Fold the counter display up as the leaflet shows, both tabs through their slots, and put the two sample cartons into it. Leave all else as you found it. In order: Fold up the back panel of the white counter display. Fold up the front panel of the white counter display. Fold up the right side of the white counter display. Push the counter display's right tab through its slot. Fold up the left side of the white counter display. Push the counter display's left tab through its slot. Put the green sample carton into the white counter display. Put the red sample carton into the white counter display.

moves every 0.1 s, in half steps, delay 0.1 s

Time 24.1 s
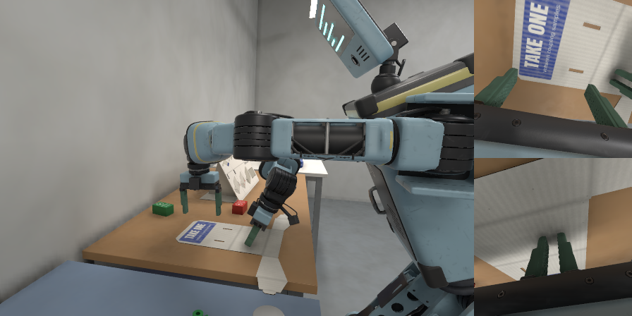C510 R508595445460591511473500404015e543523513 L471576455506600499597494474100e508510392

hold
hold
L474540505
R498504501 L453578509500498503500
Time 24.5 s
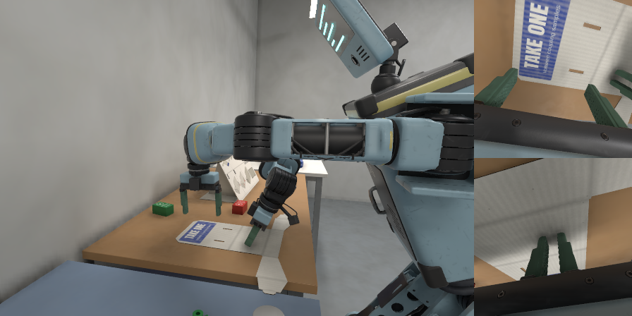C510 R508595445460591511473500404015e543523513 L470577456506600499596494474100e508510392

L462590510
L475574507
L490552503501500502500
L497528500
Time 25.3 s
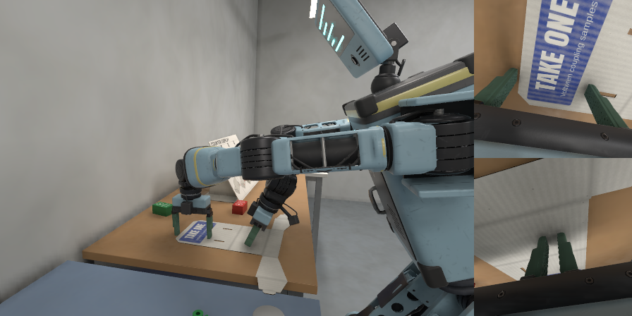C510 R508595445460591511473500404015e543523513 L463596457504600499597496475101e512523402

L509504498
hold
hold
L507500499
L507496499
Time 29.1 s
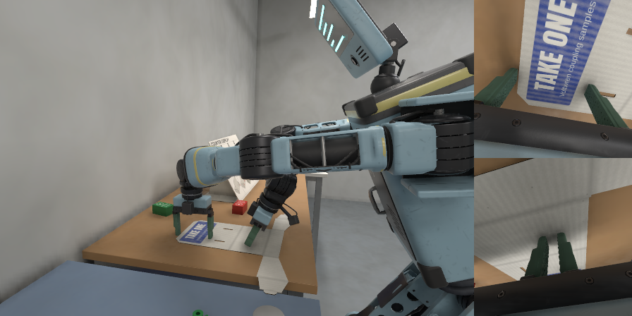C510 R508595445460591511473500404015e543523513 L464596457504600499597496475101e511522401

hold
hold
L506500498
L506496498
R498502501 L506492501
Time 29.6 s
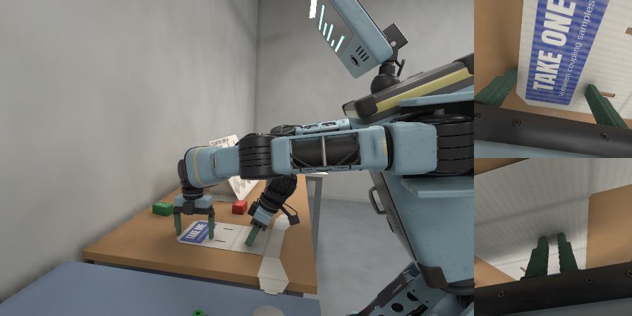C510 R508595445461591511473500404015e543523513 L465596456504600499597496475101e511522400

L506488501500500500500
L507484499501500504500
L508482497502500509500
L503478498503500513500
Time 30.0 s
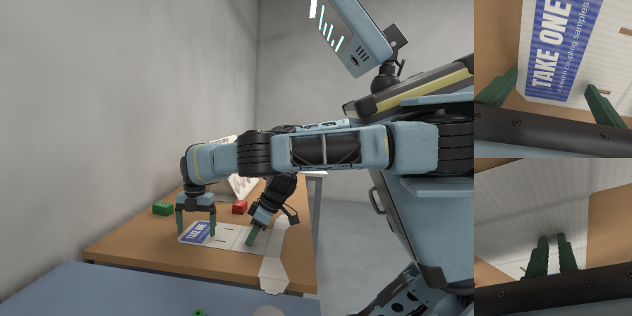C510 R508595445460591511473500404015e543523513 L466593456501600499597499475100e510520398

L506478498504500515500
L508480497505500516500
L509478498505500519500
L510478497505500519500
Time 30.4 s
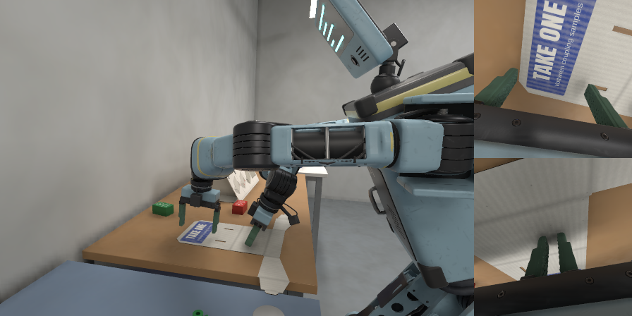C510 R508595445460591511473500404015e543523513 L467588456489599502596511475100e507515389

L510478497505500519500
L510478497506500521500e498466471
L513478497506500521500
L515476496506500521500
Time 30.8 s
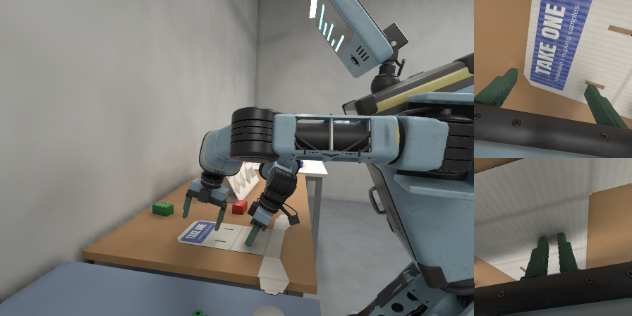C510 R508595445460591511473500404015e543523513 L470583455473596507593527476100e506508382

L515480496505500519500
L509486498
hold
L500500500500500500500
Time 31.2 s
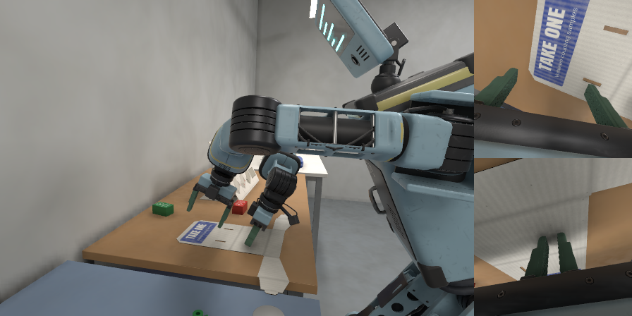C510 R508595445460591511473500404015e543523513 L472580455463593510590538477100e506503378

L500502500
hold
R498498501500500500517 L498502491499498498500
R490480510 L493502455499490488500
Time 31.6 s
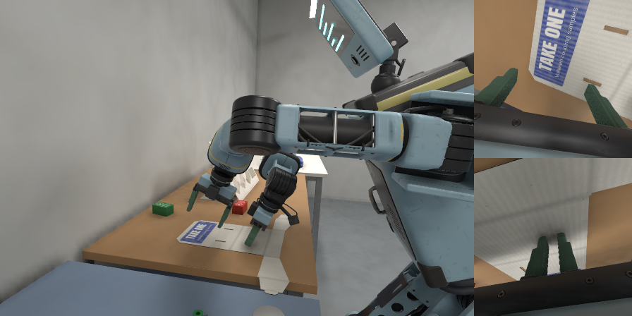C510 R508595445460591511473500404016e543523513 L472580454463593510590538477100e506504378

R477464523499498498516 L484502416500482477500
R458470543498498497500 L481500395501478472500
R443490563498498497508 L484502393499478470500
R434500572496498498500 L483500394498478471500
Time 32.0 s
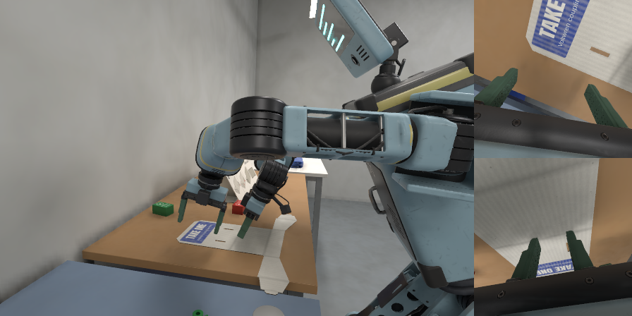C510 R501589452462592510474499403046e543519518 L469580436478597505597522489100e506504367

R433502573496498498507 L481500395498478471500e511504440
R434500572496498495500 L482500397498478471500e512500450
R434500572496498495507 L484500396498478471500
R434500572 L483498394499478470500
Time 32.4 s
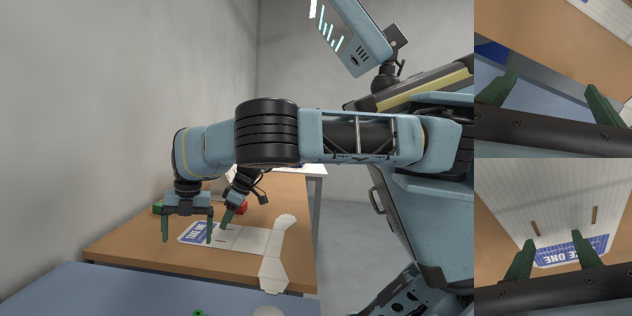C510 R487589468464593506476497403061e546518528 L465580414499600502600501506100e509505353

R438504569496500498504 L485500403499478473500
R449518555 L490500442499486483500
R464530536499498498500 L497500480
R481530512 L500500500
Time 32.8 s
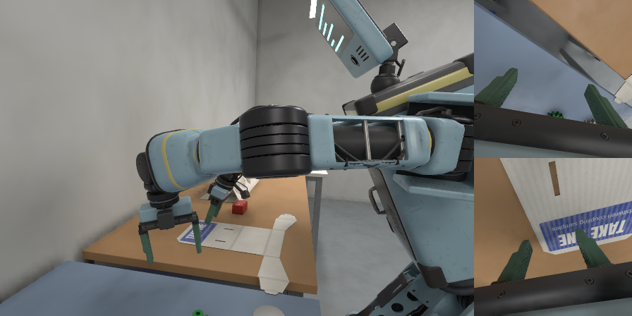C510 R475592481466594504476495403066e548520531 L463580397515599503597485518100e511507346

R492520493
R493510478500496500500
R487506464498492501500
R480506445498484501500
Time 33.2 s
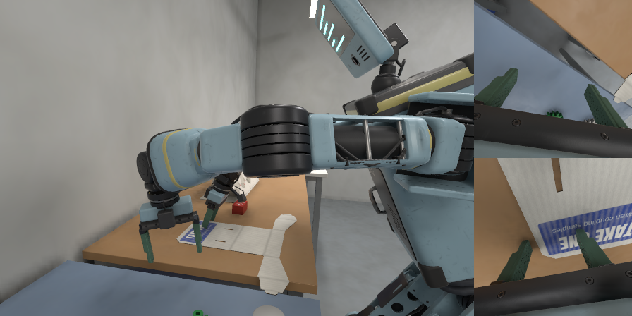C510 R473595480467594504478496403067e547522528 L463580397515599503597485518100e511507347

R475506433498478501500
R475506426497476502500
R477506426497474502500
R481506424497474500500
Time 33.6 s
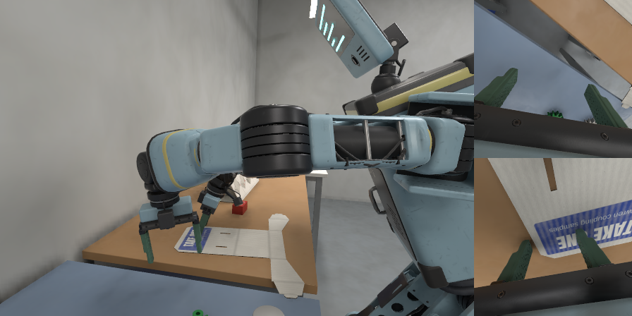C510 R468595467466594499493496400066e544523518 L463580397515599503597485518100e511508347

R485506423497474500500
R489506425497474502500
R491506431497478502500
R494506444497482500500
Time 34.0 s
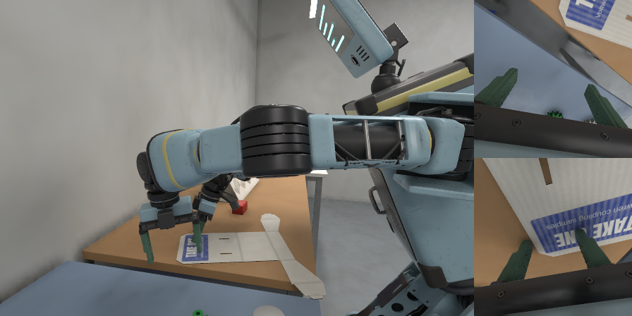C510 R466595452467594493511496401066e542525506 L463580397515599503597485518100e511508347

R498502458497486500500
R504484476496492501497
R516464488497496502488
R544466485498500504500
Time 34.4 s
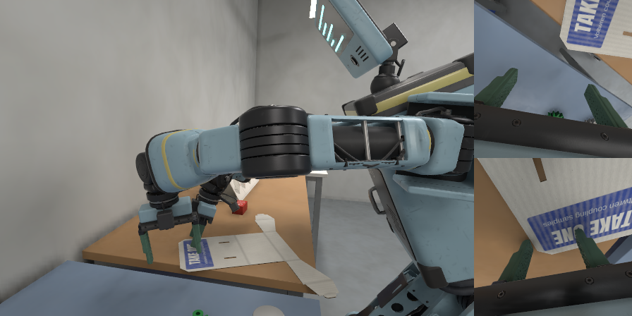C510 R466593444468594489519495402057e541525499 L463580397515599503597485518100e511508346

R575486469500500503491 L502500503
R588498464501500504500 L504510515
R590500462501502504490 L506520531
R591502464501502502500 L508524539
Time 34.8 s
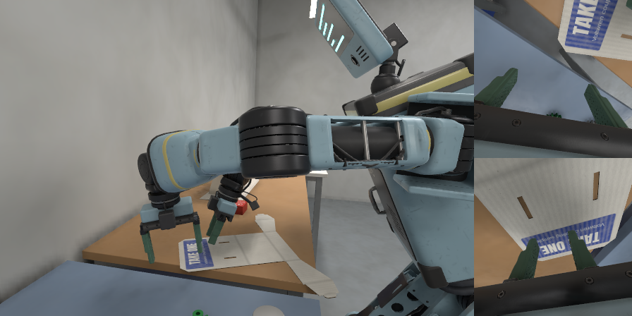C510 R482589438464593490519497402038e541521508 L463581399515599503597485518100e510508347

R590500462502500503490 L509524541
R590498462502500503500 L508524539
R592500461502502503491 L510524538
R592500461502502503500 L510524538
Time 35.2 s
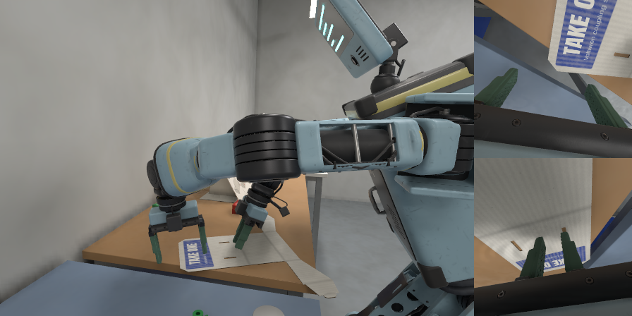C510 R502590430462592492518499402018e541519508 L465586408515599503597485518100e509511353

R584502464 L508522537
R551502478501500502500 L505512522
R517500492 L502504509
R502500499
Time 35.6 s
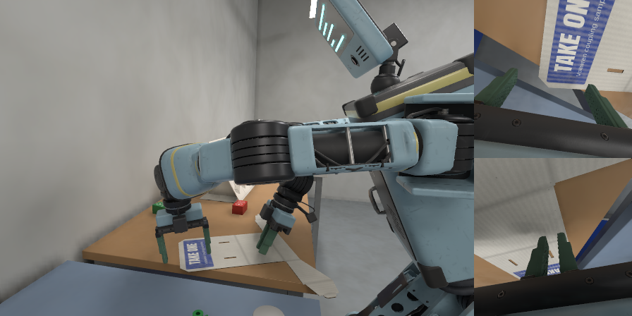C510 R516590424459591493518500402015e541520503 L467590414515599503597485518100e508513358

hold
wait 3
L500500497
hold
hold
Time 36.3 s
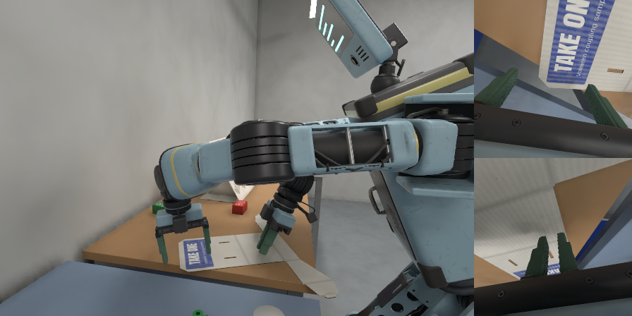C510 R516590424460591493518500402015e541520503 L467590414515599503597485518100e508513358

hold
R515514509500494500500 L523504500501494494500
R528528516500488500500 L540510499501488492500
R521530514 L533518500502492493500
R507522505 L516524500e500504500
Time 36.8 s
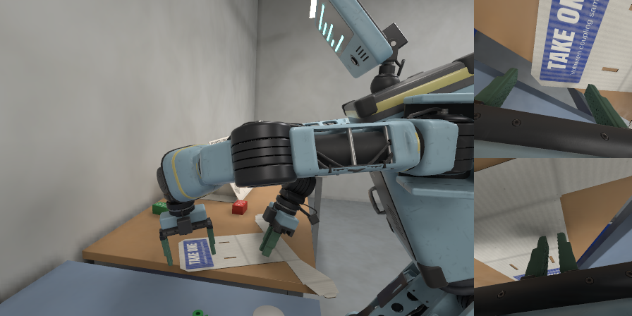C510 R519593426460591491522501402015e541521505 L471591414518598504596482522100e508514356

L506528501e499506506
L504526502
R500506500 L511518501
L515504503
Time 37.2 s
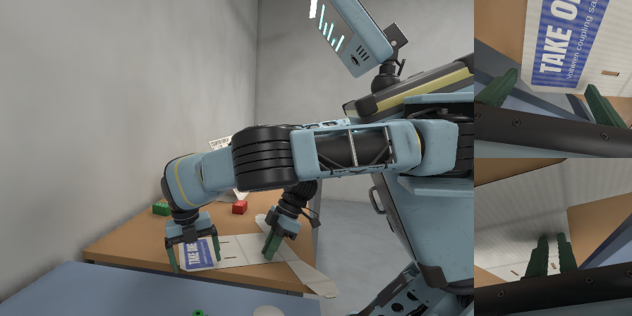C510 R519595426460591491523500403015e541522506 L473596414519598505595480523100e508515356

L512482503
L510464503
L514444504499500498500
L521428507
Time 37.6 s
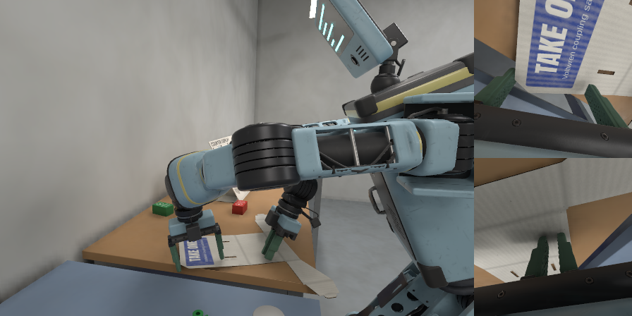C510 R520595426460591491523500403015e541522506 L475593414518598505595481523101e509513354

L532418508
L541416511500500497495
L551418516499500498500
L554424521498502501479e507456489
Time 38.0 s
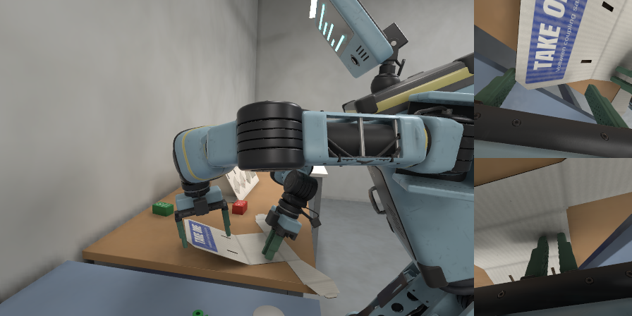C510 R520595426460591491523500403015e541522506 L480576416518598505595482524098e510505350

L548434526e506456498
L543448529500500500467
L539464533
L540480535499500498461
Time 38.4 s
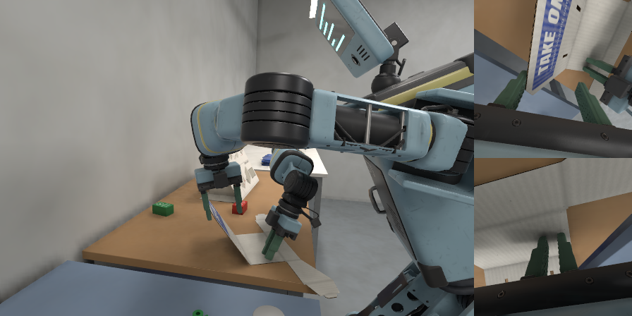C510 R520595426460591491523500403015e541522506 L491562421516599504596484524063e511496349

L533494532
L523504525502500499500
R499506498499498498500 L514510517502502499476
hold
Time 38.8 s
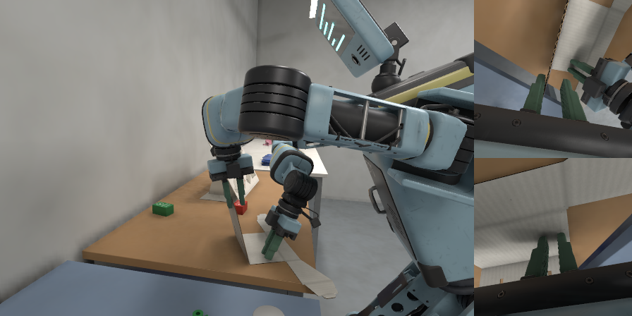C510 R520595426460591491523501403015e541522506 L498559427516599504596484524024e510494352

hold
hold
hold
hold
R503490513 L501512504
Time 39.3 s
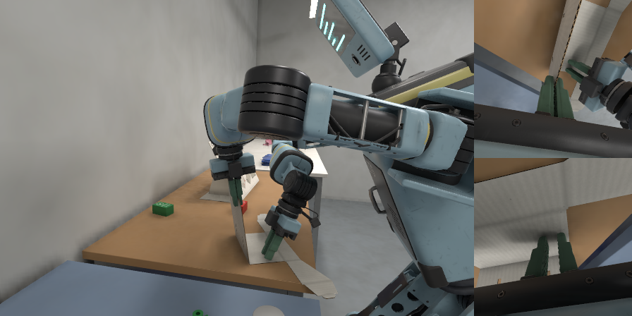C510 R520595426460591491523500403015e541522506 L499558428516599504596484523002e510494353

R508476529 L501510504
R514478560498502501500
R524492585
R527498599500502500500
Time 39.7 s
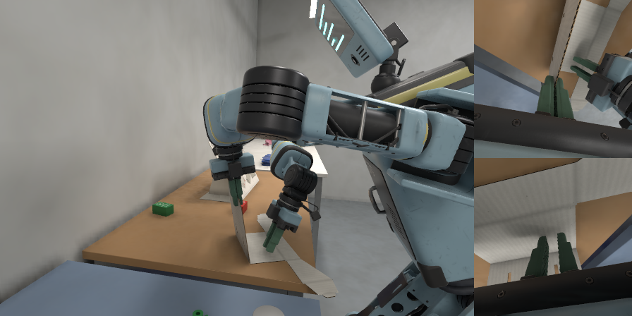C510 R521592433460591490523500403015e542519513 L499558428516599504596483523002e510494353

R527500599
R526504591502502499500
R523510581 L500508500
R514518550500502500500 L501498502
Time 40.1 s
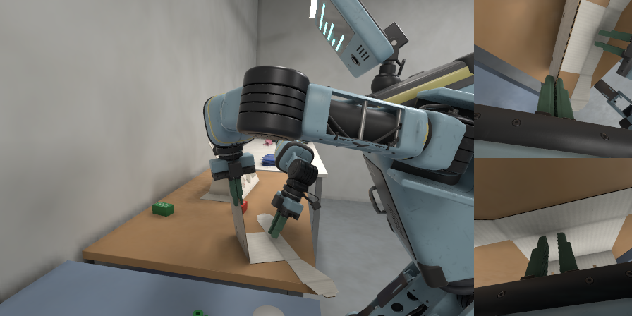C510 R527592454460591491522500402015e549517533 L499558428516599504596483523002e510494353

R506524521 L504484502500498503500
R501516504 L511458501498500507500
R500506500 L520436502497500510500
L536428507497500510500
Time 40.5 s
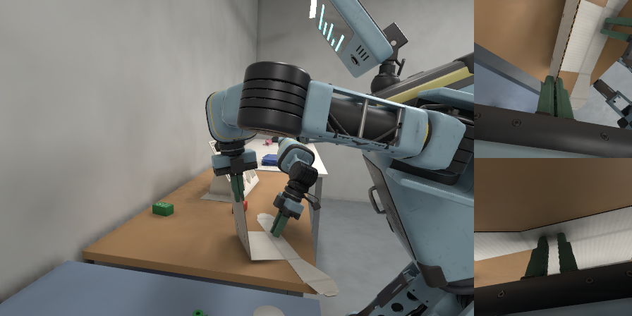C510 R529595461460591491521500402015e552519539 L500554429514599504596485523002e511492353

L551430513496500511500e513446507
L564440516496500511500e516442513
Re496498495 L572450517497500510500e514452517
L576462519497500510500
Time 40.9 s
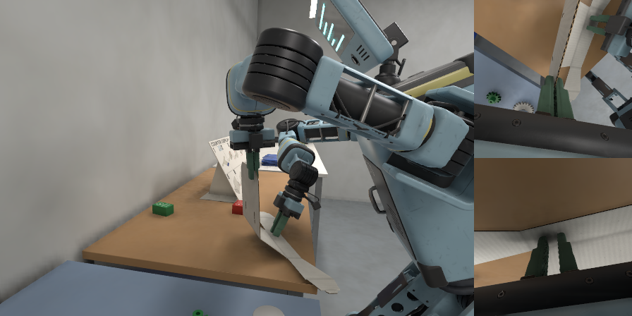C510 R529595461459591491521500402015e552518539 L511539431506600501597494524002e514481354

L568474518498502507500
L521496507
L467514493
L440530486500500497500
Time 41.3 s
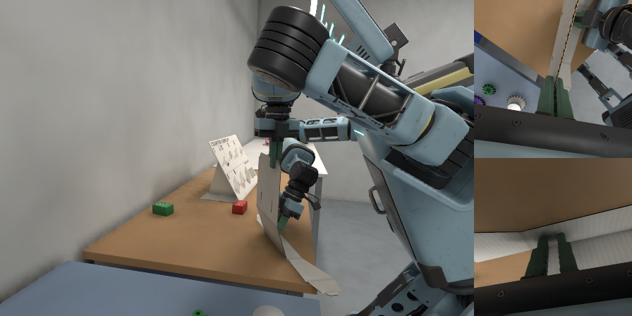C510 R529595461459591491521500402015e552518538 L523534434499600500597501524002e515474358

R506504501 L440538486
R536494507 L456534489
R567484514501500494500 L468530492
R556488512504500479500 L475538494e496512495
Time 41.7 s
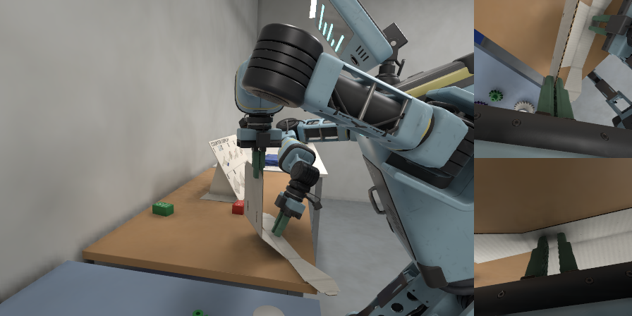C510 R532595461460591491521500402015e552518539 L511541431501600500597499524002e513481355

R528500506509500463500 L474550493
R506506501511500453500 L478558495
R497504500510502454500 L486560498500502500500
R503500498505510471500 L489548511500512500500
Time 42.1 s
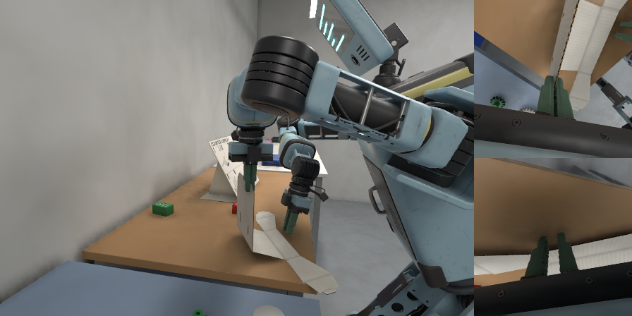C510 R540594463482598497521501402015e552514539 L506551430500600500597500524002e512485354

R512498499501520489500 L487534526500522500500
R514500499500526497500 L486518534498526501500
R512500499500528500500 L486508537498526501500
R510502497500528500500 L487508536500528500500
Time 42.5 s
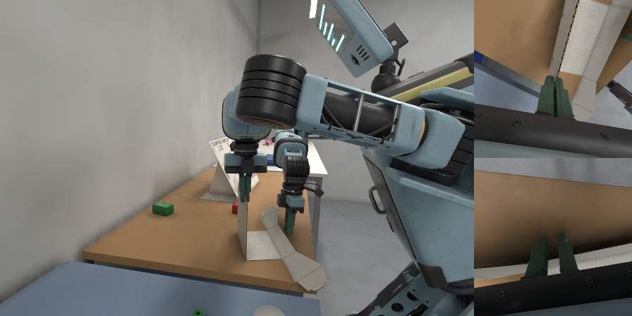C510 R542593463495600500508500400015e551514537 L503558435500600500599500511002e510490359

R508502497500526500500 L487508536500528500500
R506500495500526500500 L487508536500528500500
R506500495500528500500 L488510537500528500500
R505500496500526500500 L490510539500528500500
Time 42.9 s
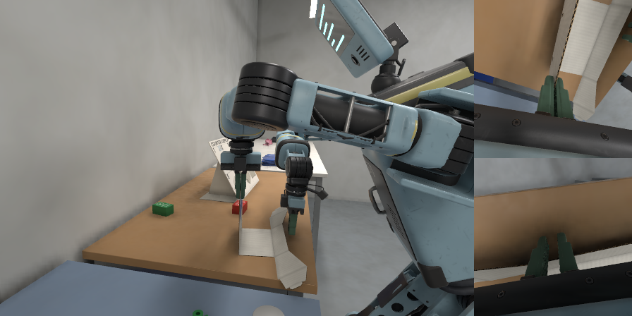C510 R544594462495600501488500401015e550516536 L500558442500600500600500491002e508491367

R502500496499524498500e497500492 L490512536500526500500
R500500497499516498500 L495512522500516500500
R499500498500506500500 L499512508
L501512502501502502500
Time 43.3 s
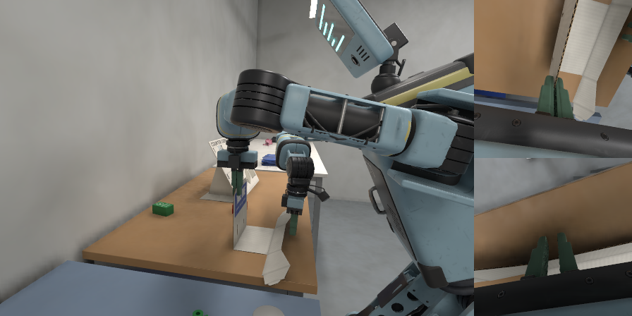C510 R545594461495600501471500404015e550516535 L498558449501600499597499475002e508493373

hold
hold
L500512503
hold
R492502509500496500500
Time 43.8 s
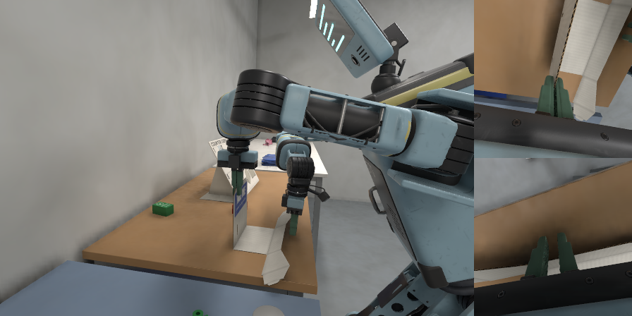C510 R545593461495600501471500404015e550516535 L498558449500600500597500474002e508493374

R479502525501492502500 L501508502
R467494529501492502500
R463480521
R457472513501500507500
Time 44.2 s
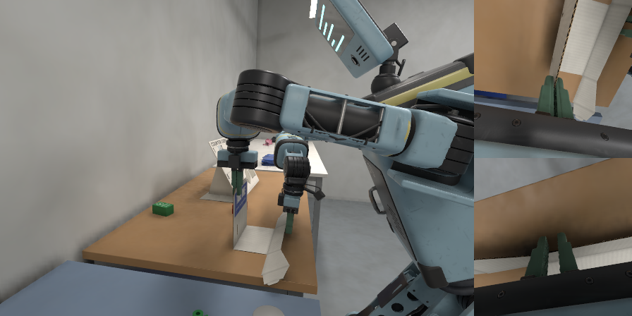C510 R541593465495600502475500403015e551515538 L498558449500600500597500474002e507493373

R447476514504500515500
R444490513507500525500
R451504513508500532500
R462516510507500528500
